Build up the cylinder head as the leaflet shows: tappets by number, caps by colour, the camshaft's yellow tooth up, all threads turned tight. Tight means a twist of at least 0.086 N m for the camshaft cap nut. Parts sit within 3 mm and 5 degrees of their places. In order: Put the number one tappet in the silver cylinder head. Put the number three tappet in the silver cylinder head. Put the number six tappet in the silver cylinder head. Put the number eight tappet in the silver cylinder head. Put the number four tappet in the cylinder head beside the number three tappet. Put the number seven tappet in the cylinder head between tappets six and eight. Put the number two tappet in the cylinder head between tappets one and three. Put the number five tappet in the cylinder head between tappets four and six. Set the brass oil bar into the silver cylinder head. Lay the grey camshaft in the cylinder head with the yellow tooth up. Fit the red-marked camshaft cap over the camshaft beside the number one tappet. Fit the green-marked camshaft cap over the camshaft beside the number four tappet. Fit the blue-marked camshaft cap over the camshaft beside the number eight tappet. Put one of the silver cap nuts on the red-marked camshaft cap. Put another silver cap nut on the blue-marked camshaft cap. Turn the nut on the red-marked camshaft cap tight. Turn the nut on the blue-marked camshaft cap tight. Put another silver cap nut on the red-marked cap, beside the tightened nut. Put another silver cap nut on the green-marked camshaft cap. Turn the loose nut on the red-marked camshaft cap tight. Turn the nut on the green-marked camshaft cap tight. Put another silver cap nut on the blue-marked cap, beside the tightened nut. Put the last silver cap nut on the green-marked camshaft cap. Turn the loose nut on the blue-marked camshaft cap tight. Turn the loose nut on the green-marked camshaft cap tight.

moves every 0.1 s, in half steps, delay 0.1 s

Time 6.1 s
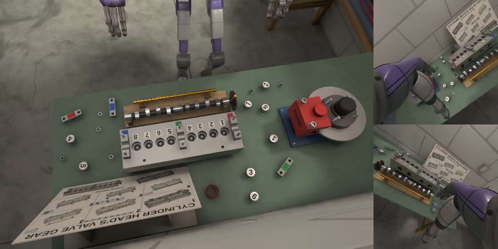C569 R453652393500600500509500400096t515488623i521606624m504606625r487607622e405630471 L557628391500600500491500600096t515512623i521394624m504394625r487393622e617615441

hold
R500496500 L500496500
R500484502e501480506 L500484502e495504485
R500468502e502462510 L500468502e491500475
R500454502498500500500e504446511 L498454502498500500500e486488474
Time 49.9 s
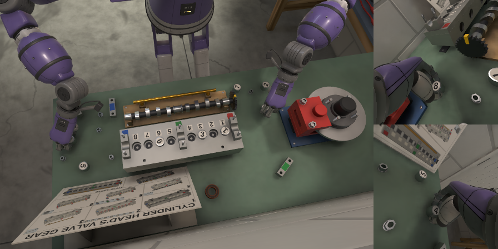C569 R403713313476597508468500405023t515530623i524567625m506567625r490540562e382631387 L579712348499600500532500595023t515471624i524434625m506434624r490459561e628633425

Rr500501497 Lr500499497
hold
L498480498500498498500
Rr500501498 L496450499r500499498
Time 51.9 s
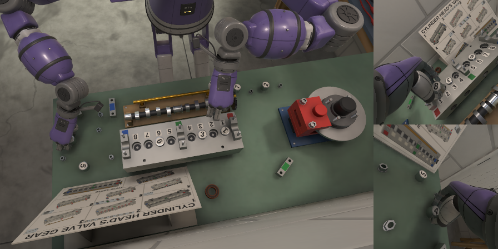C569 R403713313476597508468500405023t514529624i523566625m506566625r489543556e382631387 L520668325500600501505499600023t515472624i524435625m506434625r490458556e596627364

L398490460498490500500e391492449
L398490460498490500500e388492460
L398500460498490500500e390494470
L398506460500488502500e389492478
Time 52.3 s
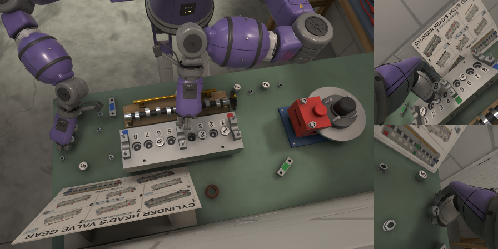C569 R403713313476597508468500405023t514529624i523566625m506566625r489543556e382631387 L498665316500600500497500600023t515472624i524435625m506434625r490458556e573624352

L400514462500488502500e391480486
Rt502519494i499491498 L402524461498490500500e389486495
L410538461496490501500e395508504
L417558466498490500500e402536512
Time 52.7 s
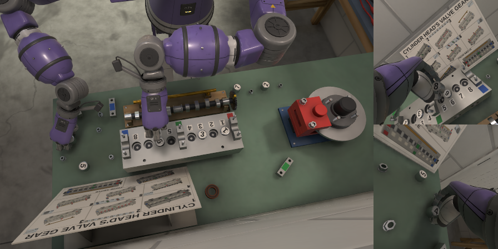C569 R403713313476597508468500405023t514529624i523566625m506566625r489543556e382631387 L478668308500600501489499599023t515472624i524435625m506434625r490458556e549622349

L440576476498490500500
L464588485498492500500
L488568492
L499534496
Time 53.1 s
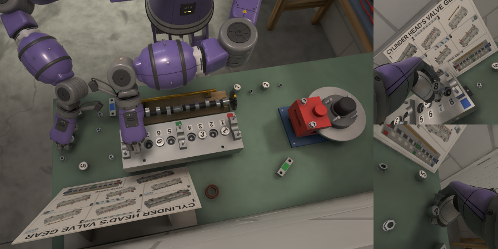C569 R402713313476597508468500405023t514529624i523566625m506566625r489543556e382631387 L464682303501600500482500598023t515472624i524435625m506434625r490458556e532630352

hold
hold
hold
L500504500
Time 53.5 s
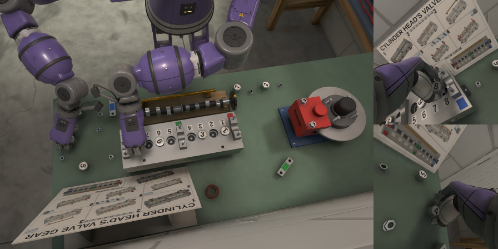C569 R403713313476597508468500405023t514529624i523566625m506566625r489543556e382631387 L464687303500600500481500598023t515472624i524435625m506434625r490458556e531632352

L498508502
L498510502e496516503
Rt503519494 L498512500e499520504
L500512500e499518504
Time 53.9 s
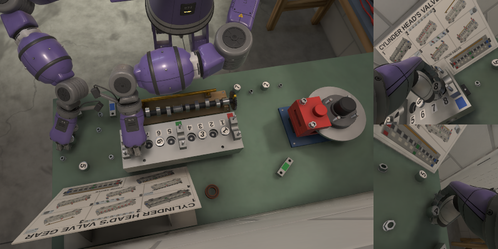C569 R403713313476597508468500405023t514529624i523566625m506566625r489543556e382631387 L464688303500600500481500598023t515472624i524435625m506434625r490458556e531634353

L500512500e498514502
L500510500
L500514500
L500508500
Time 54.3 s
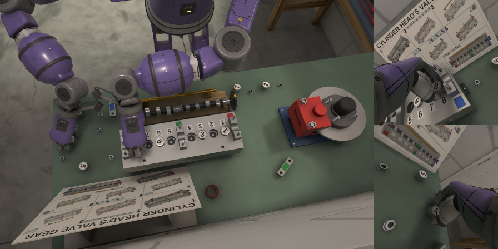C569 R403713313476597508468500405023t514529624i523566625m506566625r489543556e382631387 L464691303500600500481500598023t515472624i524435625m506434625r490458556e531637353

L500504500
hold
hold
Lt501490498i499505499m500504499
Lt500501500i500501500m500501500
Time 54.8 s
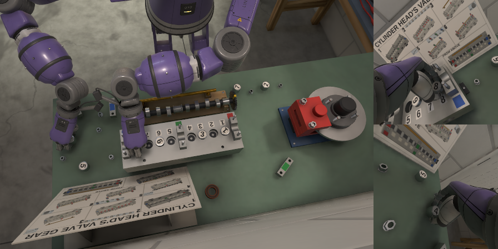C569 R403713313476597508468500405023t515529624i523566625m506566625r489543556e382631387 L464692303500600500481500598023t515472624i524434625m506434625r490458556e531638353

Li500499500m500499500
Lt500501500i500498500m500499500
Lt500501500i500498500m500498500
Lt500503500i500497500m500497500
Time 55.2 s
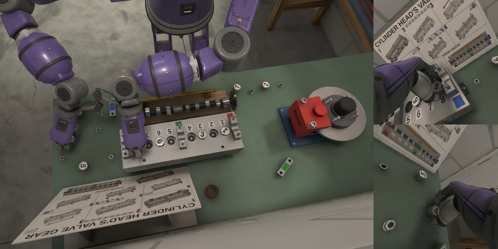C569 R403713313476597508468500405023t515529624i523566625m506566625r489543556e382631387 L464692303500600500481500598027t515474624i524432625m506432625r490458556e531638353

Lt500506500i500496500m500496500r500501504
Lt500506500r500502506
Lt500505500m500498500r500502506
Lt500502500r500501506
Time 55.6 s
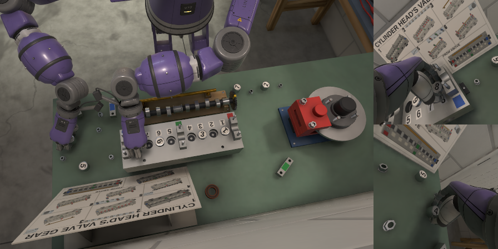C569 R403713313476597508468500405023t515529624i523566625m506566625r489543556e382631387 L464692303500600500481500598036t515479624i524428625m506428625r490459561e531638353

R500488500 L500484500t500499500
R500464500 L500452500
R500440500 L500420500r500500501
R500428500 L500406500
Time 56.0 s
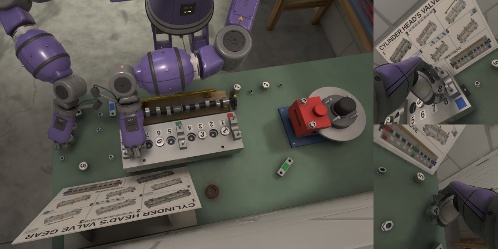C569 R403708313476597508468500405023t515529624i523566625m506566625r489543556e381628387 L464685303500600500481500598036t515479624i524428625m506428625r490460565e531636353

R500440500 L500424500e503456495
R500468500 L500460502
L500492500
hold
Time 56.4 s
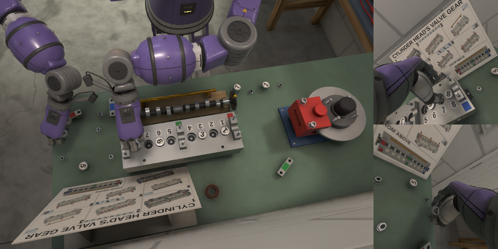C569 R403699313476597508468500405023t515529624i523566625m506566625r489543556e381620388 L464673303500600500481500598036t515479624i524428625m506428625r490460566e531628352

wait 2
B499500500
B491500500
B476500500
L499498506500498500500 B460500500
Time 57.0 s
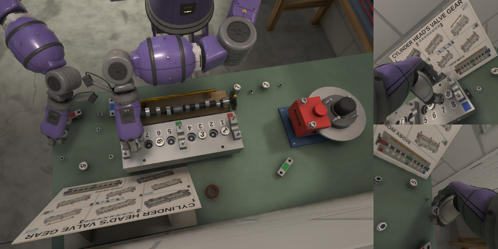C569 R403699314476597508468500405023t515529624i523566625m506566625r489543556e380620389 L464673303500600500481500598036t515479624i524428625m506428625r490460566e531628353

B449500500
B446500500
B450500500
B462500500
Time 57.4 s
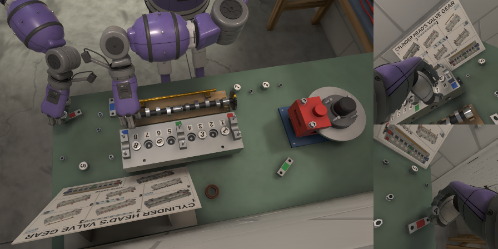C569 R399698333476597508468500405023t515529624i523566625m506566625r489543556e377620408 L460673323500600500480500598036t515479624i524428625m506428625r490460566e527628371

B478500500
hold
hold
hold
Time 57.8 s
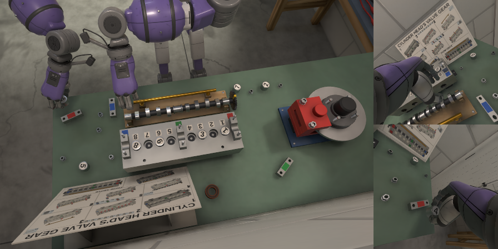C569 R396698344476597508468499405023t515529624i523566625m506566625r489543556e375620419 L457672335500600500480500598036t515479624i524428625m506428625r490460566e525628382

hold
hold
L498498502
hold
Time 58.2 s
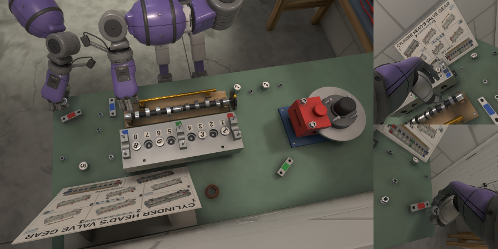C569 R397699343476597508468500405023t515529624i523566625m506566625r489543556e375620418 L458673333500600500480500598036t515479624i524428625m506428625r490460566e525628382

hold
hold
hold
R523480493500494500500 L524500507t500504500i499496500m500496500
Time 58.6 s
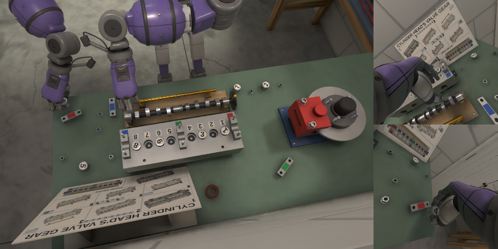C569 R397699343476597508468500405023t515529624i523566625m506566625r489543556e375620418 L458673333500600500480500598036t515479624i524428625m506428625r490460566e525628382

R550460485500488500500 L550502514e559486488
R576450480500482500500 L574504521e583482485
R589450477500480500500 L583504528i500499500e592492489
R597456476502480500500 L588508529e593506495
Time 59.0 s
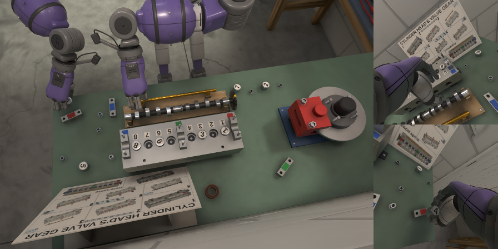C569 R405692340475597506475500403023t515529624i523566625m506566625r489543556e375624417 L466673335500600499481501598043t515482624i523424625m506424625r490460566e535626380

R601454473500480498500 L590506528e595506503
R601458473500478498500 L590508528e591506508
R601460473500478500500 L590508528e586506513
R603464473500478500500 L588510529e588506519
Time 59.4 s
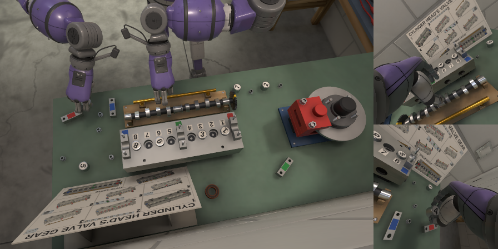C569 R426683335476597502490500401023t515529624i523566625m506566625r489543556e382643407 L485674341500600499481501598044t515483624i523424625m506424625r490460566e555627380

R605464472500480500500 L590510528e589504524
R605470472500480500500 L590512528e588506531
R603472473500480500500 L587512527e585506535
R605472472500478498500 L587514527e584506542
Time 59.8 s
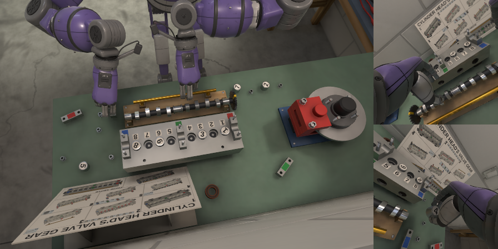C569 R447676329475597499504500400023t515529624i524566625m506566625r489543556e397654391 L503677347500600499480500598044t515483624i523424625m506424625r490460566e573628385

R605476472500478498500 L587516527e583506546
R605478472500478498500 L588518529e580504553
R606482472500480498500 L588518529e580514561
R606486472500480498500 L585520527
